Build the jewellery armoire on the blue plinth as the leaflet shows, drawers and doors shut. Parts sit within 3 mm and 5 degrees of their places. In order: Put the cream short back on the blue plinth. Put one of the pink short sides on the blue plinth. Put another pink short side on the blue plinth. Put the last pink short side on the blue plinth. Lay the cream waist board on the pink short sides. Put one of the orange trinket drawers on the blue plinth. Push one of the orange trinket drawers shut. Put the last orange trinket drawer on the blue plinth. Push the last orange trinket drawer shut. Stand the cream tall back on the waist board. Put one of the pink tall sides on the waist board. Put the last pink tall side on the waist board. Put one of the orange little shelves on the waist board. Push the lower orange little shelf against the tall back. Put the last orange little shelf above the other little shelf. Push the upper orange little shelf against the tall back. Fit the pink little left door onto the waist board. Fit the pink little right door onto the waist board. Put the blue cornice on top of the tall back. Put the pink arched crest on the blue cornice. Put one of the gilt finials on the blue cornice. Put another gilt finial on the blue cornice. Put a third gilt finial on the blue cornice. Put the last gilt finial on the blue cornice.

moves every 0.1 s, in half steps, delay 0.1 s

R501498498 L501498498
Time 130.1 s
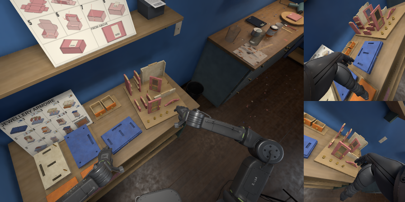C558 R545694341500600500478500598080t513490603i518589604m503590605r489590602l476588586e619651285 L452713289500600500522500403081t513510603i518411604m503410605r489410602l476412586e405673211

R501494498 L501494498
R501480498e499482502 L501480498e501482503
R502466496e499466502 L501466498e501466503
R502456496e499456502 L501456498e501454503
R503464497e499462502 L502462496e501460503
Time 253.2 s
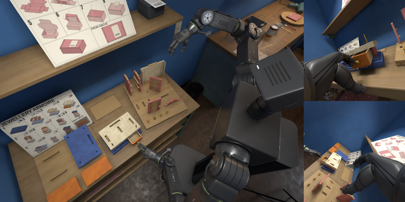C558 R538634409482598490415479453066t512500605i520579605m506579605r492534556l482533550e634622432 L497756314454572553578560485066t513500605i520421605m505422605r492466555l482467550e541696226

hold
hold
hold
L496504505
L488506512
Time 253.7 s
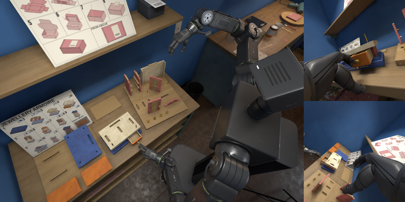C558 R538634409482598490415479453066t512500605i520579605m506579605r492534556l482533550e634622432 L497757314453570554578561487066t513500605i520421605m505422605r492466555l482467550e542697227

L478504525
L469498534
L463492542
L459492547
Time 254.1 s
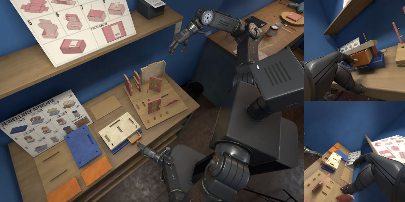C558 R538634409481598490415479453066t512500605i520579605m506579605r492534556l482533550e634622432 L494758317453570554578561487066t513500605i520422605m505422605r492466555l482467550e541698230

L457494551
L458496549e475508546
L462496544
L468496536
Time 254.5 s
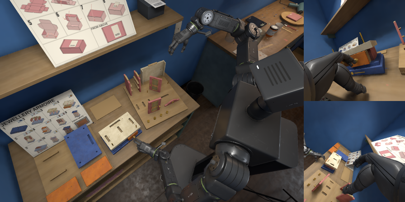C558 R538634409482598490415479453066t512500605i520579605m506579605r492534556l482533550e634622432 L488757325453570554578561487066t513500605i520422605m505422605r492466555l482467550e538700237

L478498523
hold
hold
hold
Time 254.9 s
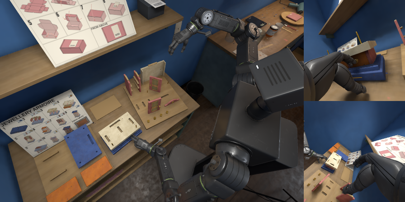C558 R538634409482598490415479453066t512500605i520579605m506579605r492534556l482533550e634622432 L483757330453570554578561487066t513500605i520422605m505422605r492466555l482467550e536701241

L501498498
hold
R500502500500502500500i500497500m500497500 L504498495i500499500
R495514511498510499500t500506500i500492500m500492500 L519492478498502499500
R489530524496518498500t500509500i500488500m500488500 L532478460
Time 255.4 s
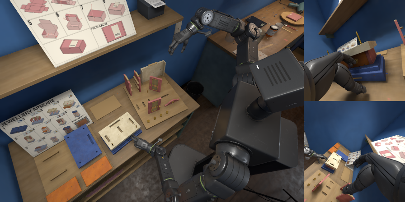C558 R538634409481598490414479453065t512500605i519578605m506578605r492534556l482533550e634622432 L483757330453570554578561487066t513500605i520422605m505422605r492466555l482467550e536701241

R483548541493530497500t500509500i500488500m500488500 L530442454496508500500
R478564552490538498500t500508499i500494500m500495500 L518402460493514501500
R474572561490544498500t500508500i500495500m500494500 L505372469488520501500e462428414
R471578564488546497500t500500499m500497500 L497358477487522500500e451416420
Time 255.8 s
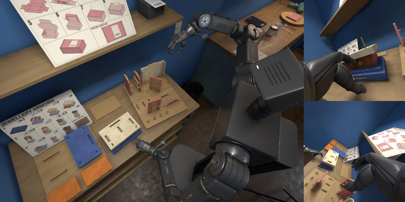C558 R536641415481598489409479465042t512510605i519565605m506565606r492534556l482533550e635624432 L487750324455572553578561483066t513500605i520421605m505422605r492466555l482467550e536697232

R470580565489548495500t501512498i500490498m499490497r500500498l500500499 L495352478487524500500e446406427
R471580568489548495500t500503500i500499500m500499500r500501500l501500500 L495352478487524500500e448400432
R471580568491548496500t501510499i500496499m500496499r500500499 L495350478488524501500e452396438
R472580566490548498500t500498501i500504501m500503501r500500501l500500501 L497350479488524501500e455390444
